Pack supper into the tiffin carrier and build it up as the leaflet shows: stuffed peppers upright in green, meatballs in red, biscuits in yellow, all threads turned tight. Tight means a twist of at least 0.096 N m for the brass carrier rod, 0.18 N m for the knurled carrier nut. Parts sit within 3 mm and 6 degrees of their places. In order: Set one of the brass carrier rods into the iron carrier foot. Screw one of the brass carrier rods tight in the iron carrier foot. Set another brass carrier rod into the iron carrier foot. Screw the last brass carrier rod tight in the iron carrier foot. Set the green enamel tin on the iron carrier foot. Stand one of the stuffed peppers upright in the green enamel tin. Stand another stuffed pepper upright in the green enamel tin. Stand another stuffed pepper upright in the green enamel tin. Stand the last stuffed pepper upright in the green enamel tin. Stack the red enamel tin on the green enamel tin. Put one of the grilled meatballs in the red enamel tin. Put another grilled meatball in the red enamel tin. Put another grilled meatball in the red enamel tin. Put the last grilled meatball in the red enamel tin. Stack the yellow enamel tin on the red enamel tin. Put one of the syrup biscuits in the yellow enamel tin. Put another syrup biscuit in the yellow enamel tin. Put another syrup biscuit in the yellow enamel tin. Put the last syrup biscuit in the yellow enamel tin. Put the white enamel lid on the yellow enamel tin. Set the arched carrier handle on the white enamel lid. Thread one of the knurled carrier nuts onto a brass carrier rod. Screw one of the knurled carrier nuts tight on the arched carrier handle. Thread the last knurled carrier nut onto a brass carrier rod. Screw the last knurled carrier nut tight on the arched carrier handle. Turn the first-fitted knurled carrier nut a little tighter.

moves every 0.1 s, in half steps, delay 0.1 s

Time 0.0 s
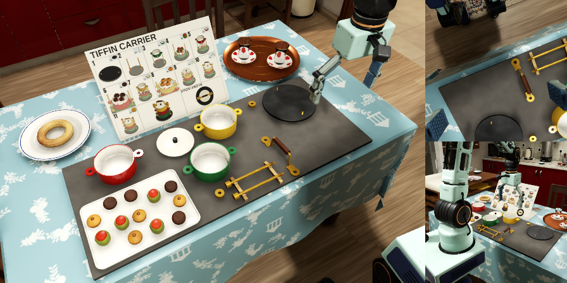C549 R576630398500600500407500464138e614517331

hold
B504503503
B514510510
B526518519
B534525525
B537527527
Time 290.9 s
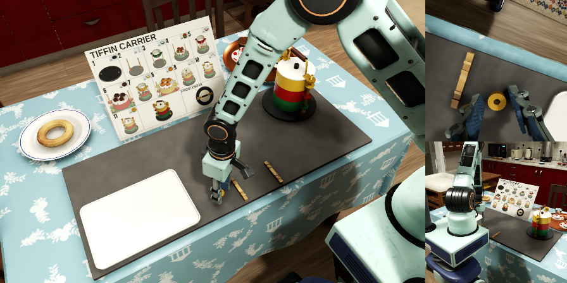C549 R504696371499600500455500411034e540546359

hold
hold
hold
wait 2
R500478500
R502452502
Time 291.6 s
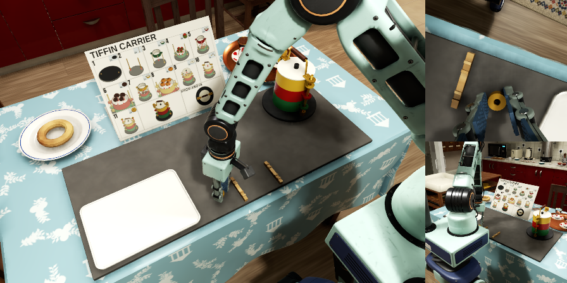C549 R504696371500600500455500411026e540546359

R509424508
R517406519500498500500
R530406536500494498500
R546414551500490498500
R559428567498488500500
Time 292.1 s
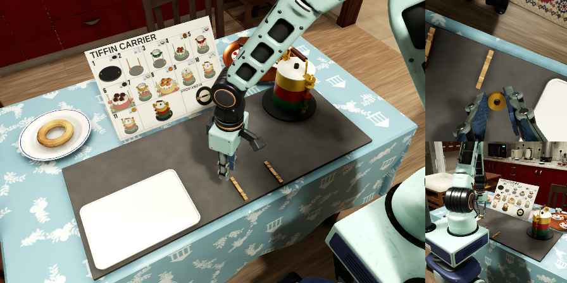C549 R508676376499600501457500410026e555533356

R571440581498486500500
R578448591500486498500
R578452589500486498500
R578452591500484498500
R578452591500484498500
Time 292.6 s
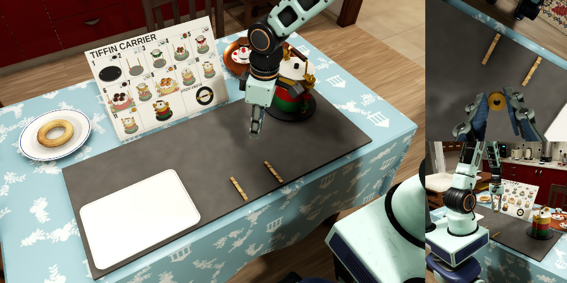C549 R530657400499600500471499404026e575524359

R576454588502486498500
R576452588502486498500
R576452586500484498500
R578452589500484498500
R578452589500486500500
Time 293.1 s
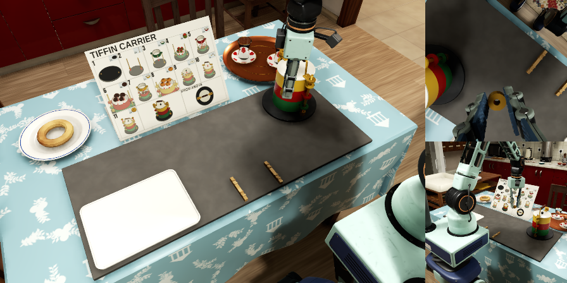C549 R550645421499600500484500401026e588523361

R576452588500486500500
R573456584502486498500
R566466576502486498500
R551488560502490498500
R537514543500494500500
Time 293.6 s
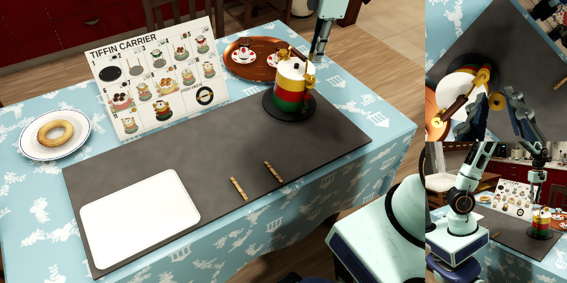C549 R572633446500600500499500400026e595525368

R518536523500496500500
R507542509
R502526502
R500508500
hold
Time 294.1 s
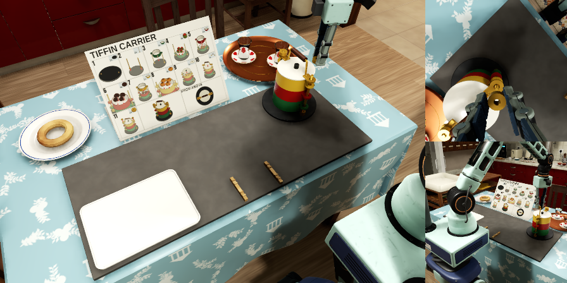C549 R576640451499600500501500400026e597529375

hold
R498520500e489504504
R498540502e488510512
R496546501502500498500e493512517
R500538502e498510514
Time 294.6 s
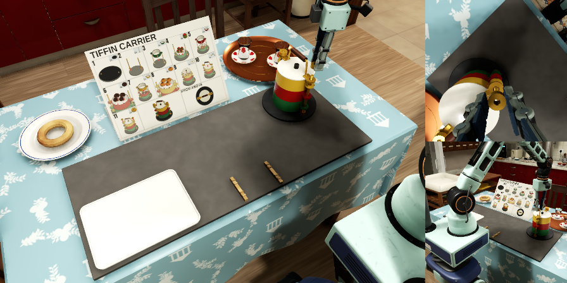C549 R576646451500600500501500400026e595531377

R500522500e499508508
Re500502502
hold
hold
hold
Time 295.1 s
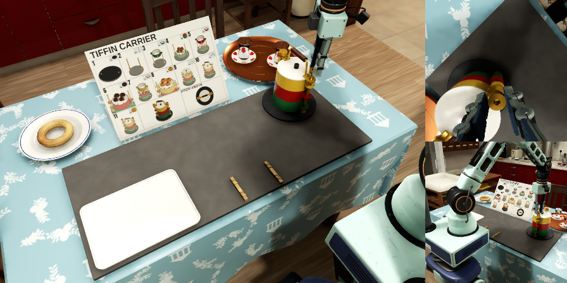C549 R576650451500600501501501400026e595532379

R498502500
R498504500
R500506500
R500508500
R500510500
R500510500
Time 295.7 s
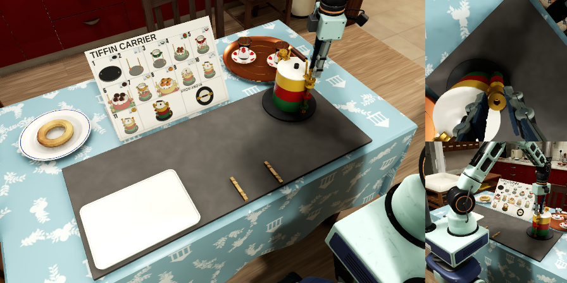C549 R576651451500600501501501400026e595533379

R500510500
R500510500
R500510500
R500510500
hold
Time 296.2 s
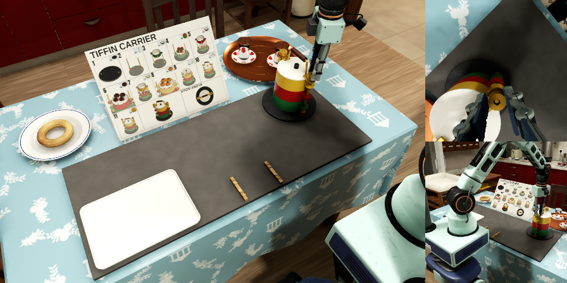C549 R576655451500600500501500400026e595534380

hold
R498502498500548502504
R499500496500596502500
R497500495498614502500
R497500495498614502500
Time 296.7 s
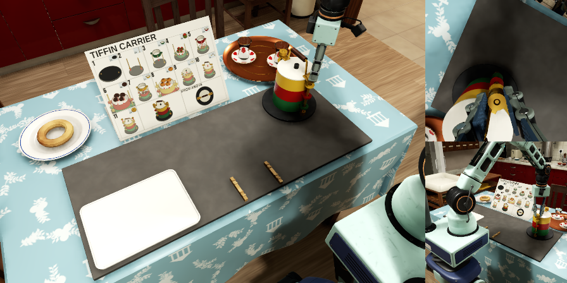C549 R576655450500600501466500406026e592533380

R495500495500614500500
R494500497500614500500
R494500497500612502500
R494500499500614502500
R494500501500614502500
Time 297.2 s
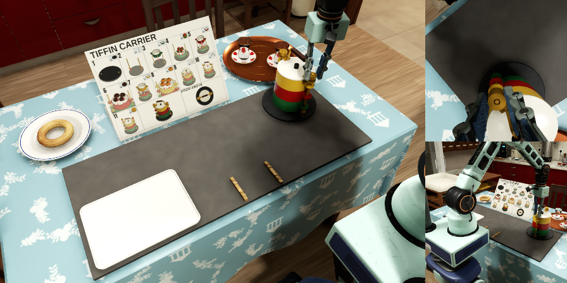C549 R574655450500600500400500497026e583533378

R494500501498598502510
R498500500500518500507
R502500498500432500500
R508500499500394500500
R506500501500386500500
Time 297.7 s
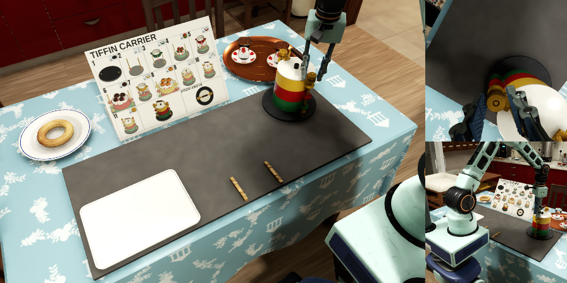C549 R574655449500600500401500513033e580534378

R504500501500384500500
R506500503500384500500
R505500505500386500500
R503500505500388500500
R501500504502388500500
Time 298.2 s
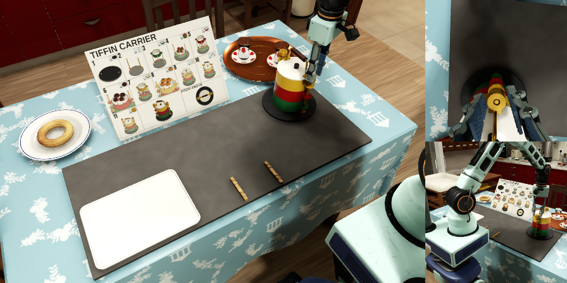C549 R575655450500600499435499424033e590534380

R501500504502402500487
R500500500500482500500
R498500498500570500500
R497500495500608500500
R497500495500616500500
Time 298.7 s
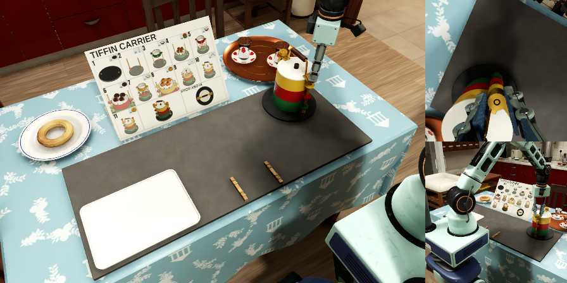C549 R576655450500600500467500406026e593534380

R495500495500616500500
R494500497500616502500
R494500497500612502500
R494500497500612500500
R494500499498614500500
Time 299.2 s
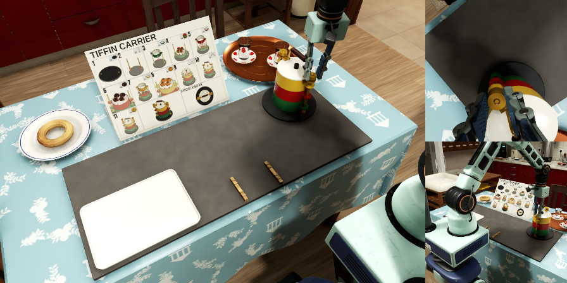C549 R574655450500600500400500497026e584534378

R494500499498598502510
R496500497500516502507
R500500498500432500500
R508500501500392498500
R508500501500386500500
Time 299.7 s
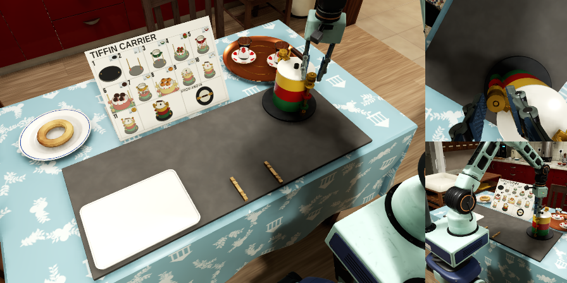C549 R574655449500600500401500513033e580534378

R506500501500384500500
R506500503500386500500
R504500503500388500500
R503500505500388500500e523502506
R501500504500388500500
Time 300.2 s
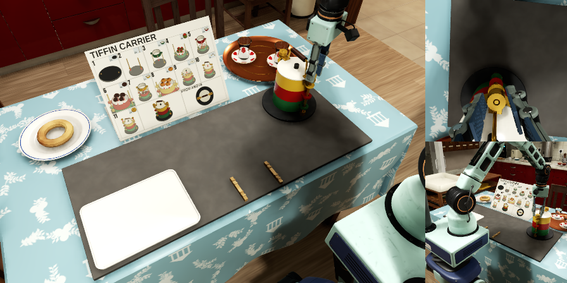C549 R575655450500600500443500418033e590534380

R499500504500402500488
R502500502500482500500
R500500498500570500500
R497500495500608500500
R497500495500614500500
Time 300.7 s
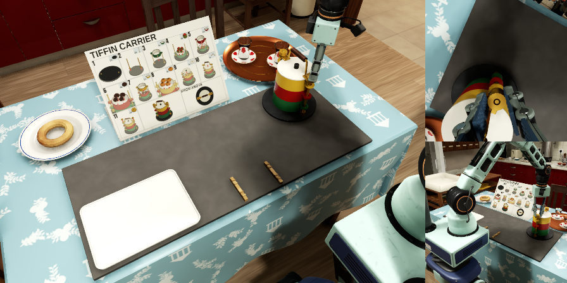C549 R575655450500600500466500406026e592534380

R497500495500616500500
R495500495500614500500
R494500497500614500500
R494500499500616502500
R494500499500616502500
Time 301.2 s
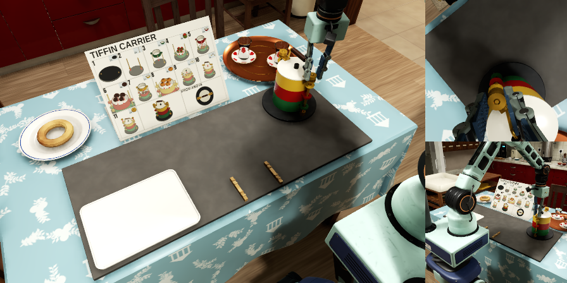C549 R574655450500600500400500498026e583534378

R494500499500596500510
R496500499500516500507
R500500498500432500500
R508500499500392500500
R508500501500384500500
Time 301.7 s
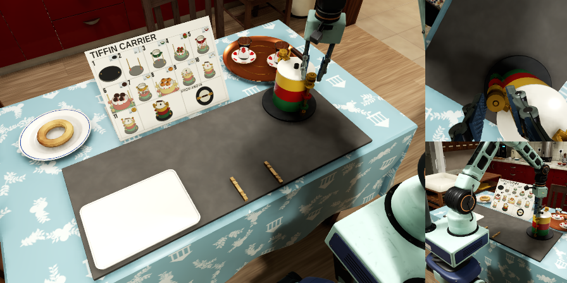C549 R574655449500600500401500513033e580534377

R506500503500386500500
R504500503500386500500
R504500503500388500500
R504500503500386498500
R503500505500386498500
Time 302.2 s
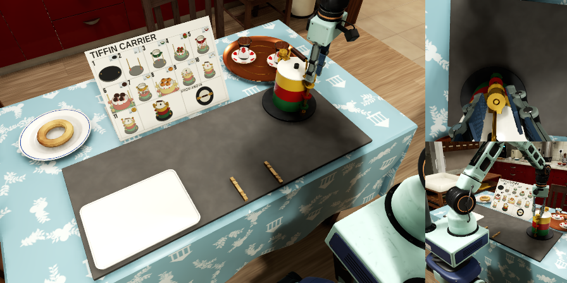C549 R575655450500600500444500417033e589534379

R501500504500396500500
R499500504500436500500
R500500502
R500500500500498500500
hold
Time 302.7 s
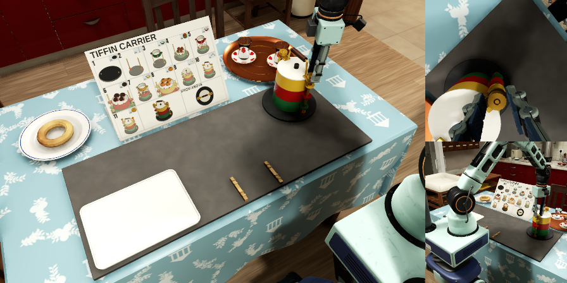C549 R575655451500600500502500400033e595534381

R500500500500508500487
R498500498500550502500
R499498496500594502500
R499498496500610500500
R497498495500614500500
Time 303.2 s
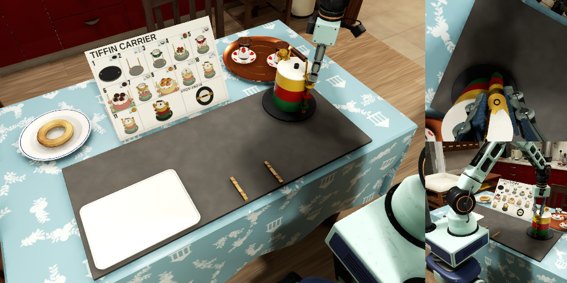C549 R575655450499600500456500410026e593534380

R496498497500616500500
R496498497500616500500
R494498497500614500500
R494498499500614502500
R494498499500614502500
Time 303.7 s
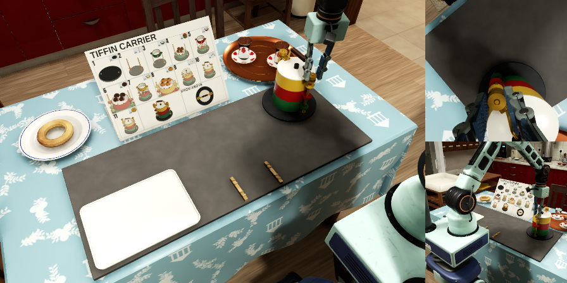C549 R574655450500600500400500498026e583534378

R494498501500598500510
R498498500500518500507
R502498498500430500500
R508500499500394500500
R506502501500386500500
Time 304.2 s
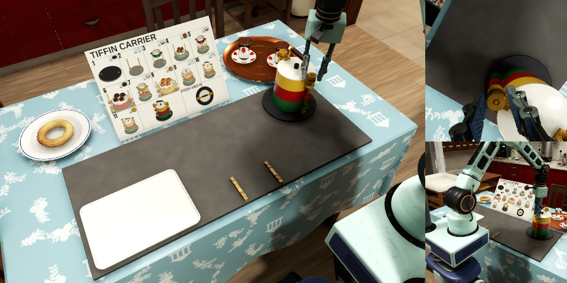C549 R574655450500600500401500514033e580534378

R504502501500384500500
R506500501500384500500
R506500503500386500500
R503500505500386500500
R501500504500386498500
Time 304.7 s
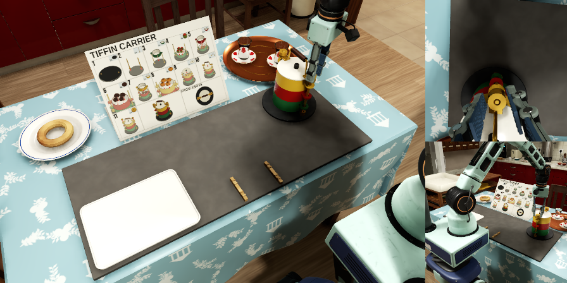C549 R575655450499600500443499418033e590534380

R501500504500402500487
R500500502500484500500
R500500498500570500500
R497500495500608500500
R494500497502614500500
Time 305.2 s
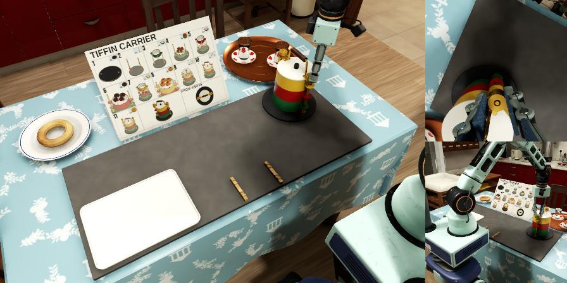C549 R576655450500600499456499410026e593534381

R494500497502614500500e459498489
R494500499500616502500
R494500501500616502500
R494498501500614500500
R493498503500616500500
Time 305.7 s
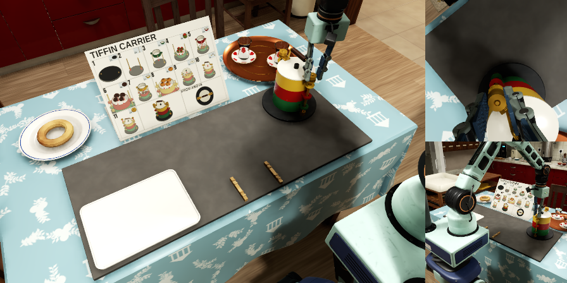C549 R574655449500600500400500498026e583534378

R495498503500596500510
R498498502500516500507
R502500498500432500500
R508502499502392500500
R506500499500386500500
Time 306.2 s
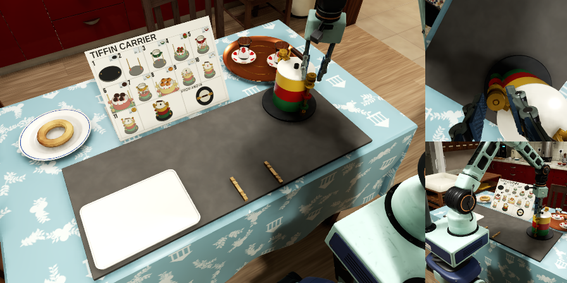C549 R574655450500600500401500514033e580534378

R504500501500384500500
R504500503500386500500
R506500503500388500500
R503500505500386500500
R501500504500386500500
